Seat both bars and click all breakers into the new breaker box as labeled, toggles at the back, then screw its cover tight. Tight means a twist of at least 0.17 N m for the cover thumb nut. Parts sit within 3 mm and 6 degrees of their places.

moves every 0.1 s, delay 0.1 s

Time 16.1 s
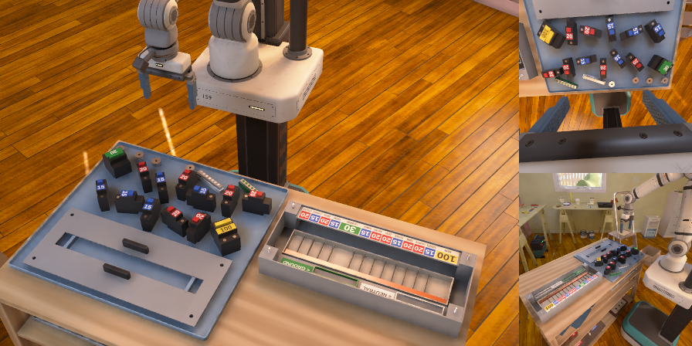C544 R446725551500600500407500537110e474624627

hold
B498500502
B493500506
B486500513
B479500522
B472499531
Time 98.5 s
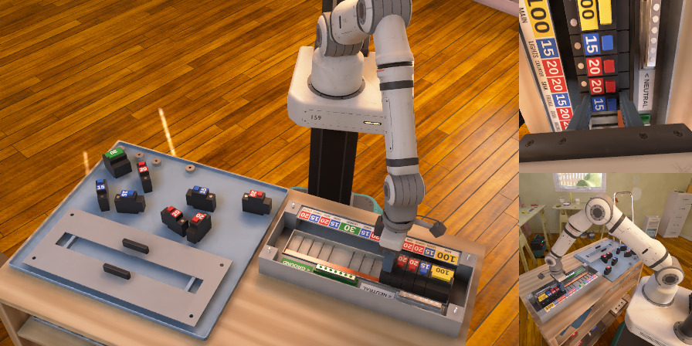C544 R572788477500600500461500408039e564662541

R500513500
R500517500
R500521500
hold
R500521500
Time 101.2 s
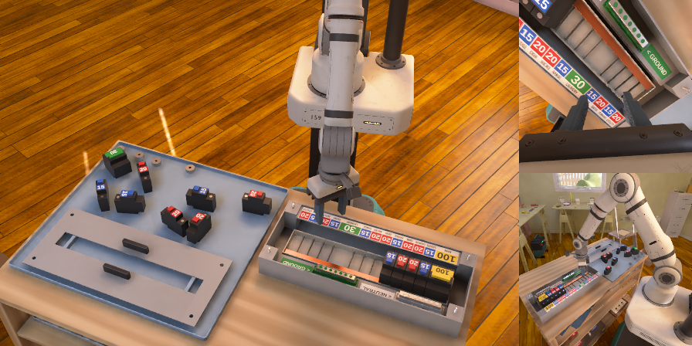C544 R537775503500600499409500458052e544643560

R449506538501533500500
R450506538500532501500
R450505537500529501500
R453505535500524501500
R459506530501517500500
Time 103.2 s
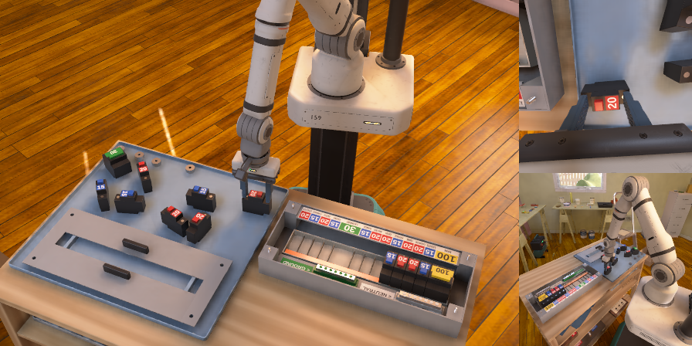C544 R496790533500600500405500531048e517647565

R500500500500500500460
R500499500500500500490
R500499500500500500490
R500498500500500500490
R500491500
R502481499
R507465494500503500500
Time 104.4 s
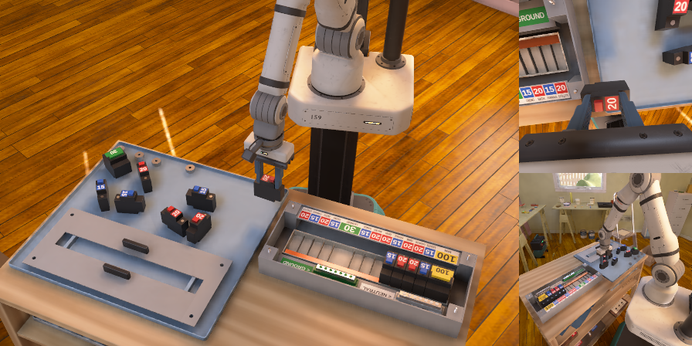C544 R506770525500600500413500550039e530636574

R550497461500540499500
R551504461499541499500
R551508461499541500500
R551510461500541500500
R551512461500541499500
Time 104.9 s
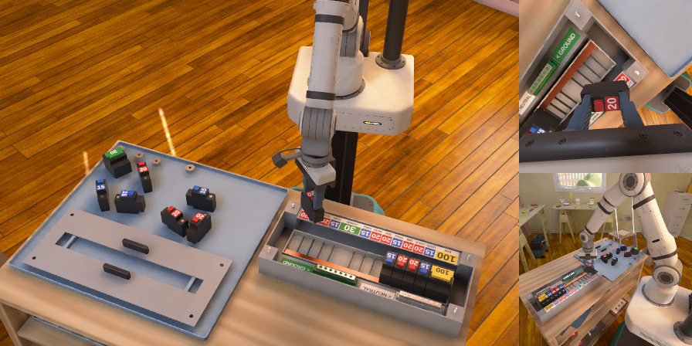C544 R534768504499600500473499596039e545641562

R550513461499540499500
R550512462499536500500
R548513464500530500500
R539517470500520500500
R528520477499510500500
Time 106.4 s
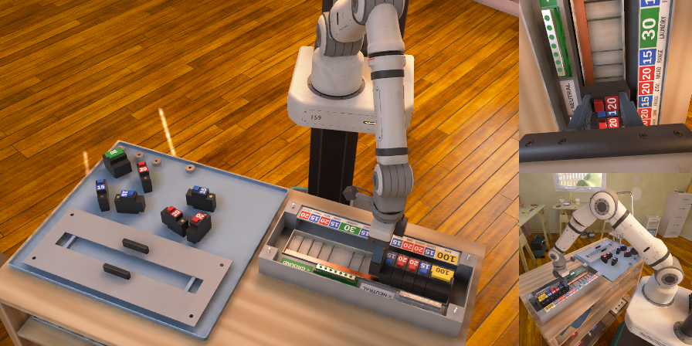C544 R566783480500600500540500592039e560658544

R499509500
R500509500
R500510500
R500510501
R500510501
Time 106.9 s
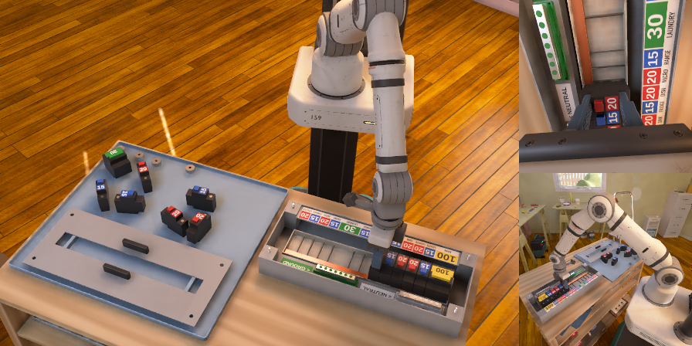C544 R566788480500600500540500592039e561661541

R500513501
R500517500
R500521500
hold
hold
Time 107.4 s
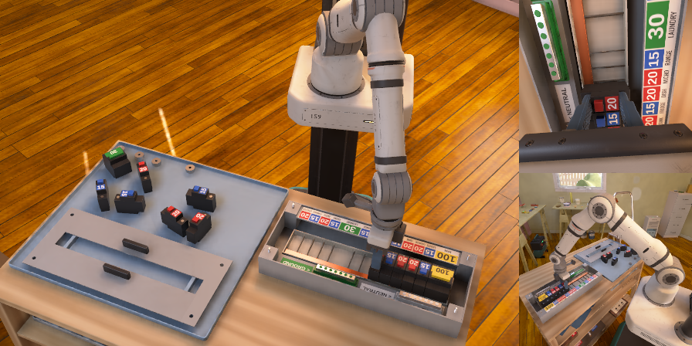C544 R566788480500600500540500592039e561662541

R500511500
R500503500500500500513
R500501500
hold
R501500502
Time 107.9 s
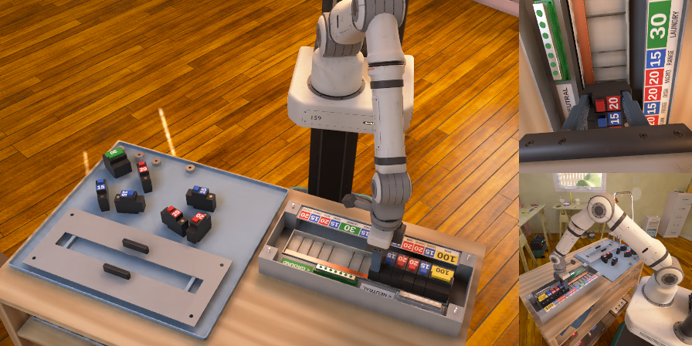C544 R566788479500600500540500592052e560661542

R501499503
R499492502
R495483503500499500500
R483474509500498500500
R469471517500497500500
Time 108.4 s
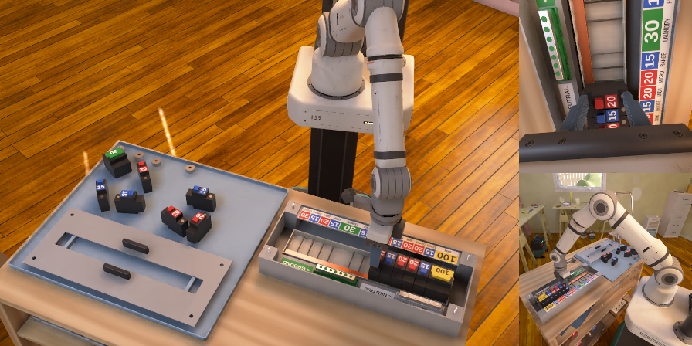C544 R565784481500600500539500592052e560659543

R455477525500495500500
R447486530501493500500
R444494531501492500500
R443498531500491500500
R442501532500490500500
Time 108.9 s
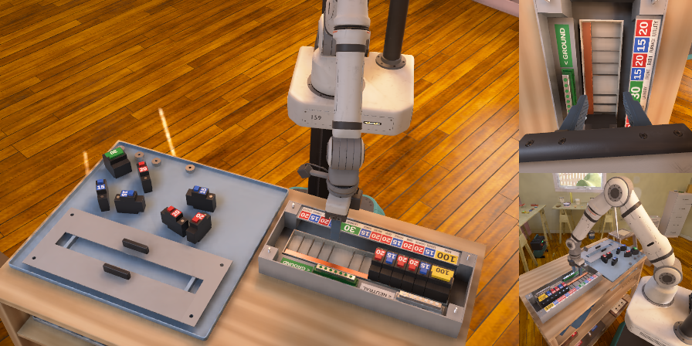C544 R537775496501600500527500596052e545646555

R442501533500490501500
R443502532501490501500
R443502532500490501500
R442502532500491500500
R442502532500491500500
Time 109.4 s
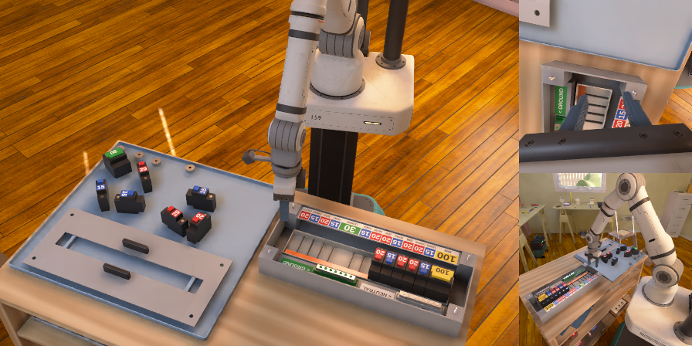C544 R510776511500600499511501599052e532644562

R443501532501490501500
R443502532501490501500
R443502532500490501500
R442502532500490500500
R442501532500490500500
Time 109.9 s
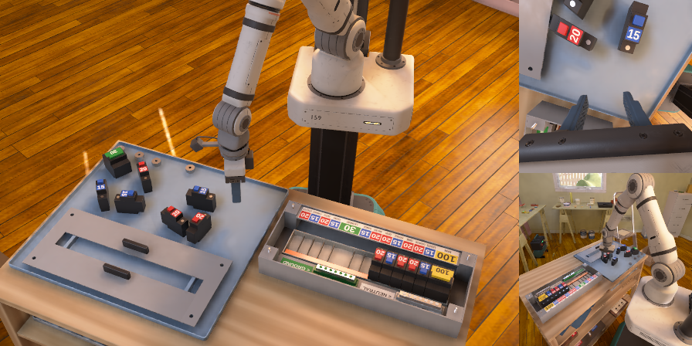C544 R477777529501600499492501600052e513645572

R443502532501491501500
R443502531501491501500
R443502531501490501500
R442502532500491500500
R443502532500492500500
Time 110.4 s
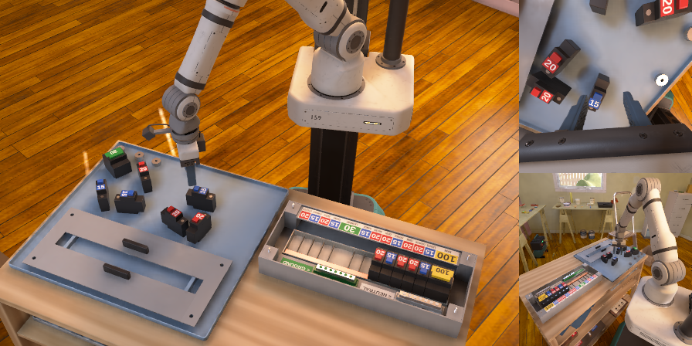C544 R450778543500600500477500597052e500648578

R443502531500493501500
R446502530500494501500
R454503526
R463504521
R476507513501499501500
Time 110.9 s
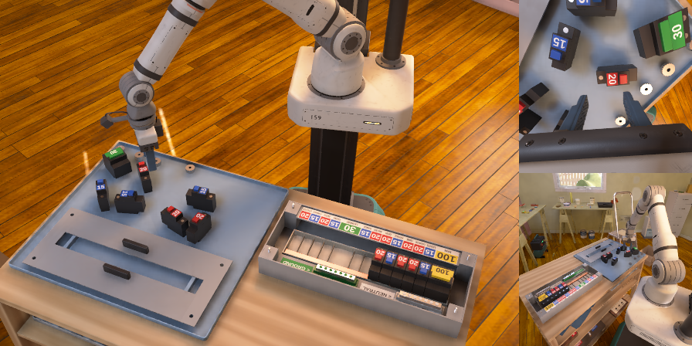C544 R423779558501600499468501595052e485657587

R488509506
R496506502
hold
hold
hold
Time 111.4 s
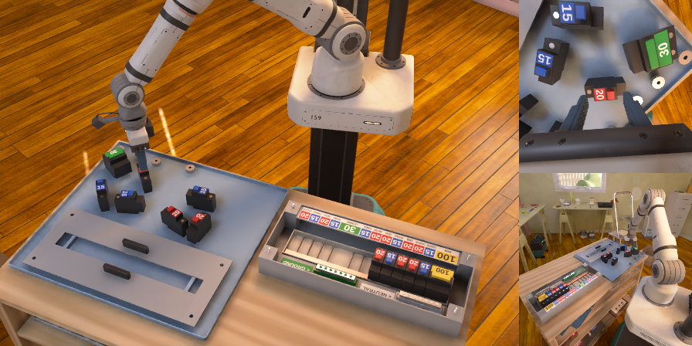C544 R419782561500600500467500594052e481661588

R500507499
R500514500
R500517500
R500515500
R501511500
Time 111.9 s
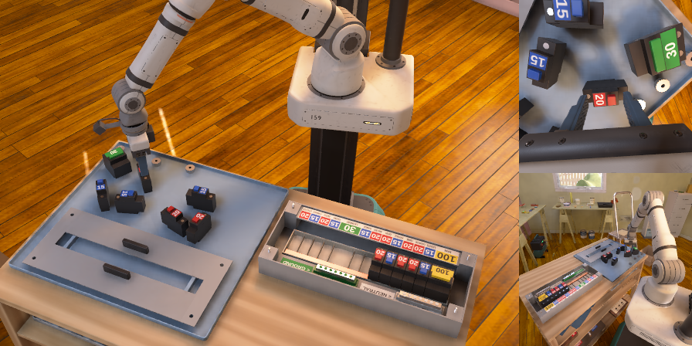C544 R419788561500600500467500594052e478664587

R500507500499500500460
R500504500499500500460
R500502500500501500460
R500500500500500500460
R500500500500500500490
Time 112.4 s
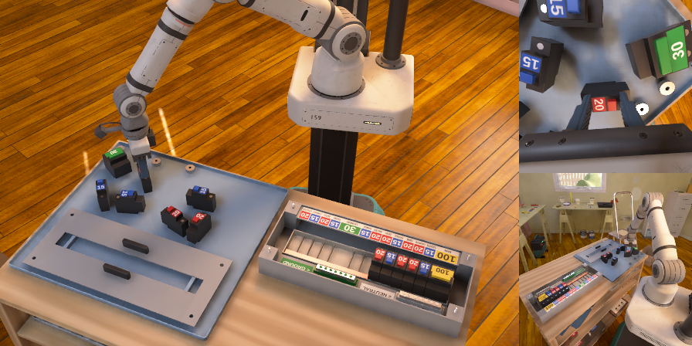C544 R418790561500600500467500595039e478665587

R500500500500500500490
R501498500500500500490
R501491500
R503480498
R511467493500498500500
R522457487500495500500
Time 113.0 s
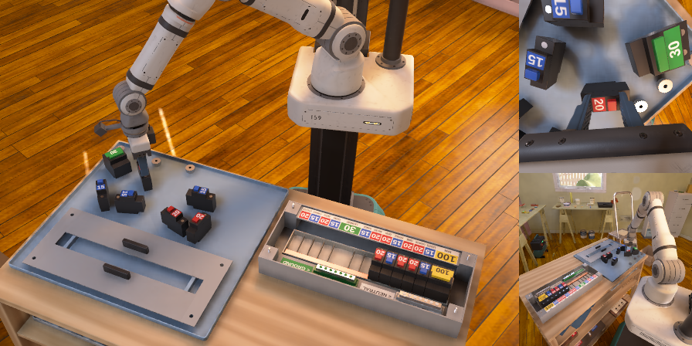C544 R419786560500600500467500594039e479663587

R536459480500487500500
R546467474500479500500
R553478470501473499500
R555486469501470499500
R556492468500468499500
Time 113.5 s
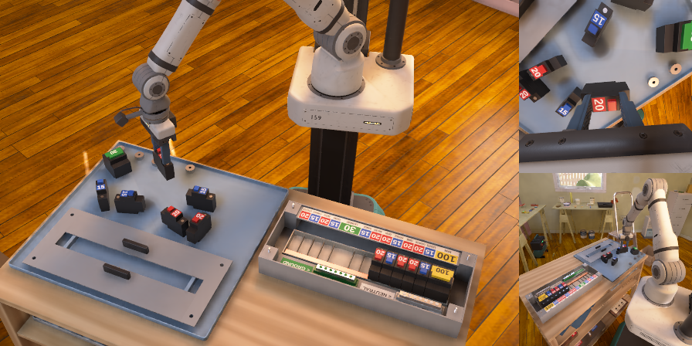C544 R438769550500600500443500582039e496648585

R557496468499467500500
R557499468499467500500
R557502468500468499500
R557503468500468499500
R557504468500468500500
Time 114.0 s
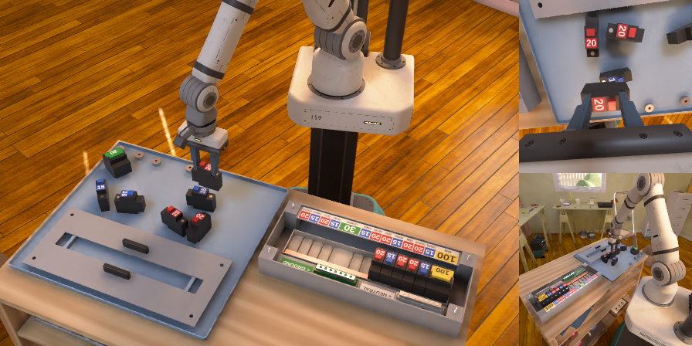C544 R471768532500600500405500532039e515641577

R557504468500467500500
R557505468500467499500
R557505467500468499500
R557505468499468499500
R557505468499468500500
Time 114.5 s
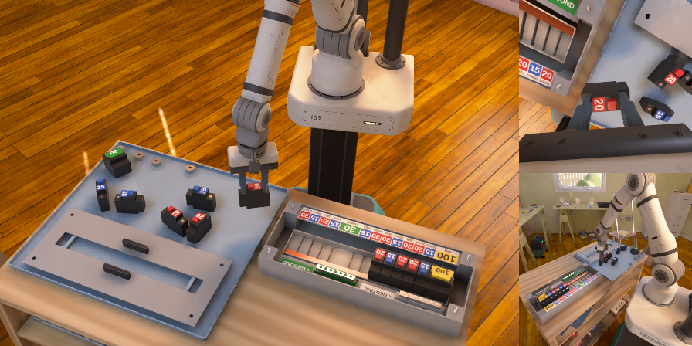C544 R500770516500600501403500474039e528641568

R557505468500468500500
R557505467500467499500
R557505467500468499500
R556505468500470499500
R556504467499472500500
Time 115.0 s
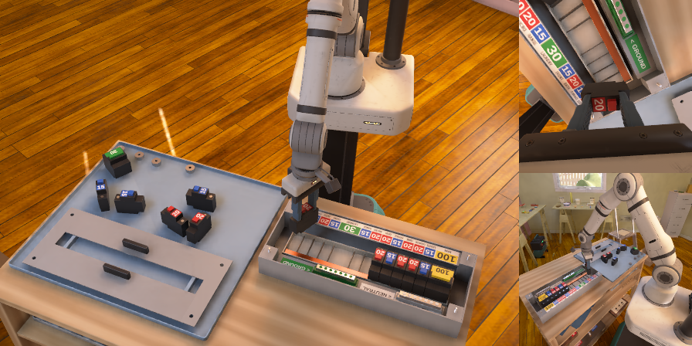C544 R530773499500600501433500426039e543645558

R556505468499477500500
R553507470500483500500
R544511475500490499500
R534515481
R520515489
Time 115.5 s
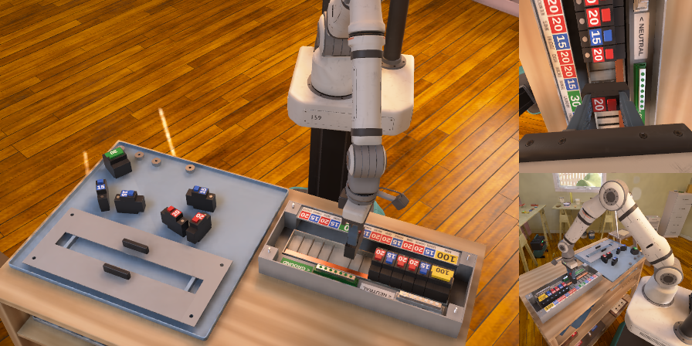C544 R556777485500600501460500408039e555653548

R509513495
R501507498
R499502500500500500500
hold
hold
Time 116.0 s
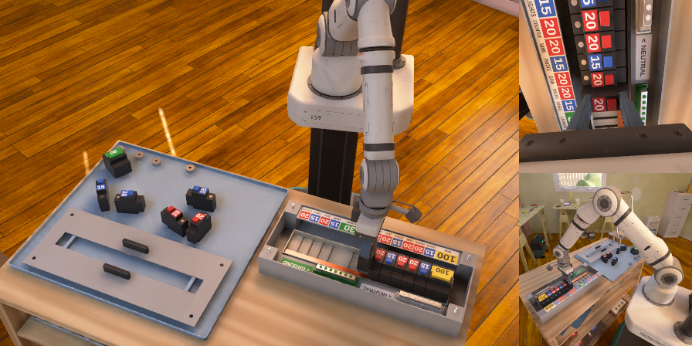C544 R560781483500600500460500408039e557655546

R500499500
hold
R500500500
R501502499
R502504499500500499500
R502506499
R500507500
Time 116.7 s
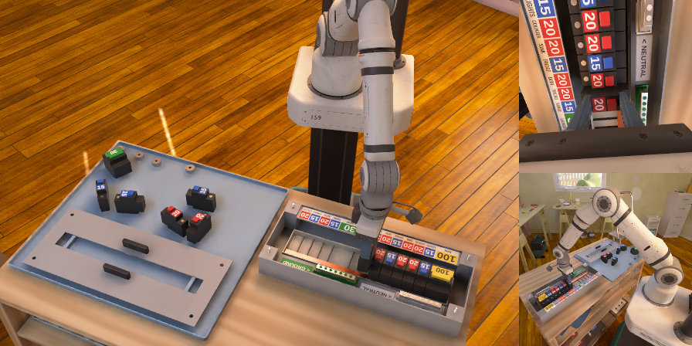C544 R560782482501600500460501408039e557656545

R500509500
R500510501
R500510501
R500509500
R500509500
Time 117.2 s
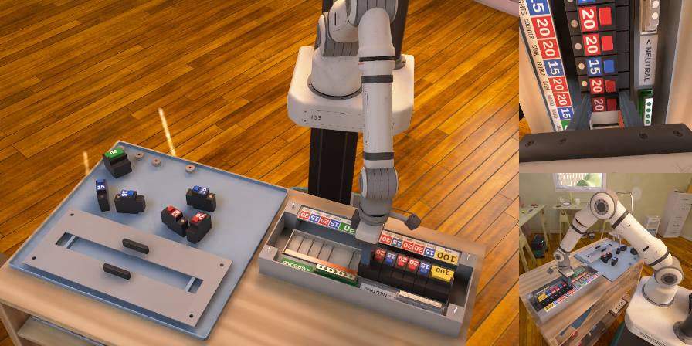C544 R560788482501600500460501408039e557659542

R500512500
R500516500
R500520500
R500520500
hold
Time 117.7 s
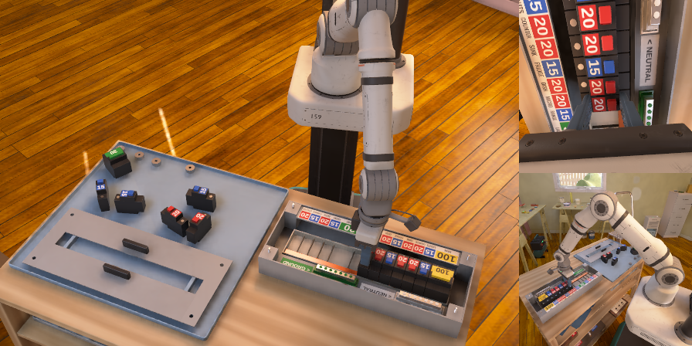C544 R560788482501600500460500408039e557660542

hold
R500510500
R500502500500500500513
R500500500
hold
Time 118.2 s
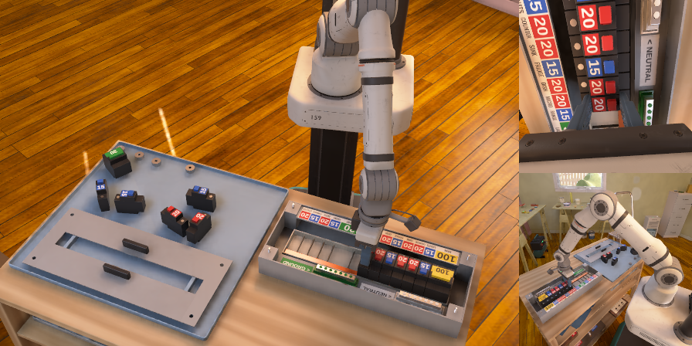C544 R560788482501600500460501408047e557659543

hold
R499499500
R498492501
R495485502
R483478506500502500500
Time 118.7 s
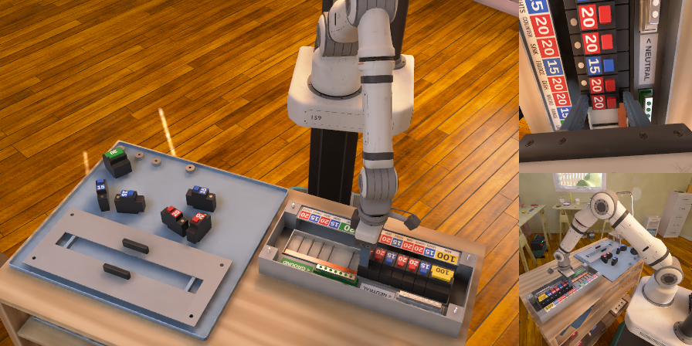C544 R560786483501600500460500408052e557659543

R469477512500505500500
R455482517500509500500
R446490520500513500500
R443496521500515500500
R442499521501516500500
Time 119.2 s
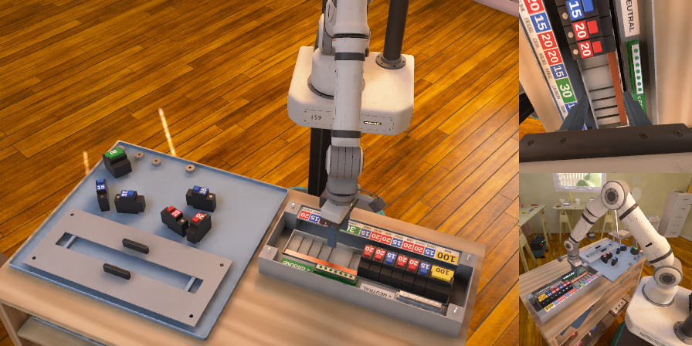C544 R540778490501600500447500415052e547651550

R442500521501517500500
R442501521500517501500
R443501522500517501500
R443501522500516501500
R442500521500516500500
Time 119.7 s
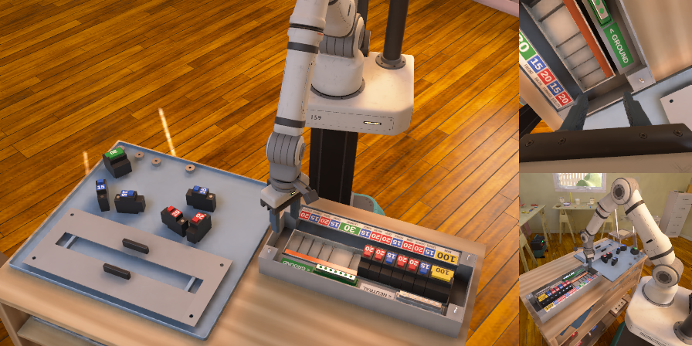C544 R507778502501600499422500437052e528649557

R442500521501517500500
R443501521501517501500
R443501521500516501500
R442501521500516501500
R442501522500517500500
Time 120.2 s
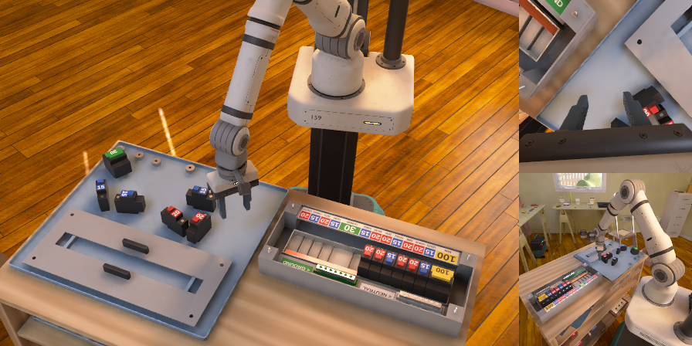C544 R480778511501600499409501460052e515650562

R443501521500517500500
R443500521500516501500
R443500521501516501500
R442500521501516501500
R442501521500516500500
